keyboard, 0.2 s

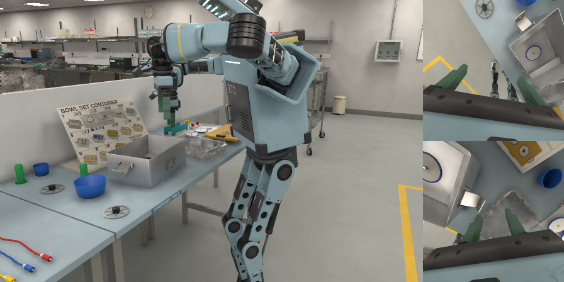R -194 351 1483, 0 100 0, -37 0 93, 50. L -158 206 1038, 0 100 0, -29 0 96, 110. Base. Camera 510, 0 28 96, 100 -1 0

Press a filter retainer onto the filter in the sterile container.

R> a7 f5 w46 e5
